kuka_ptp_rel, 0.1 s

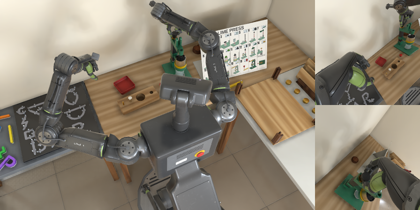R joints 118 17 -116 52 86 -107 108, 608 -265 280, 1 0 -100, 10 -100 0, 26, tips 12 26 124, 23 68 125, 5 67 124, -10 42 56, -22 42 51. L joints 103 56 -45 105 100 -103 44, 398 226 411, -6 -25 -97, -96 26 -1, 35, tips 16 -21 125, 21 -72 125, 5 -72 125, -13 -72 122, -27 -75 109. Torso joints 334. Base. Camera -429 274 1309, 52 -21 -83, -41 -91 -3

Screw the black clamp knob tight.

R: PTP_REL {A1 0.10, A2 0.10, A3 -0.05, A4 0.38, A5 -0.08, A6 -0.13, A7 -0.24}
R: GRIP(30.0)
R: SET_thumb({thumb_x -0.1, thumb_y -2.3, thumb_z 0.0})
R: SET_index({index_x 0.7, index_y 2.4, index_z 0.0})
R: SET_middle({middle_x -0.1, middle_y 2.3, middle_z 0.1})
L: GRIP(35.9)
